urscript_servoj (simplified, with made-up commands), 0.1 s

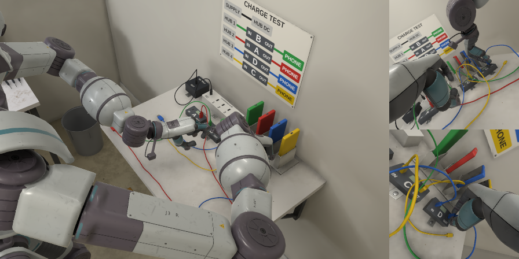R joints 74 41 -84 97 26 -78 55, 731 -218 858, -4 -38 -92, 100 4 -6, 0, tips 23 44 153, 24 75 154, 9 55 84. L joints 63 41 -93 119 -25 -66 92, 610 -9 899, 56 -15 -82, -79 22 -58, 13, tips 24 -35 133, 26 -82 135, 8 -54 92. Torso joints 543. Base. Camera 73 -696 1882, 41 55 -73, 80 -60 0
right: servoj([1.2838, 0.7207, -1.4670, 1.6953, 0.4576, -1.3566, 0.9592])
right: rq_move(255)
right: set_thumb([0.023, 0.044, 0.153])
right: set_index([0.024, 0.075, 0.154])
right: set_middle([0.009, 0.055, 0.084])
left: servoj([1.0999, 0.7096, -1.6235, 2.0832, -0.4428, -1.1512, 1.6114])
left: rq_move(228)
left: set_thumb([0.024, -0.035, 0.133])
left: set_index([0.026, -0.082, 0.135])
left: set_middle([0.008, -0.054, 0.092])
set_torso([0.543])
set_base([0.000, 0.000, 0.0000])

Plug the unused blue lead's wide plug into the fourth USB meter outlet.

right: servoj([1.2767, 0.7125, -1.4599, 1.6848, 0.4610, -1.3755, 0.9817])
right: set_thumb([0.024, 0.060, 0.147])
right: set_index([0.027, 0.057, 0.148])
left: servoj([1.1013, 0.7095, -1.6228, 2.0828, -0.4415, -1.1510, 1.6105])
left: set_thumb([0.025, -0.035, 0.133])
set_base([0.000, 0.000, 0.0001])
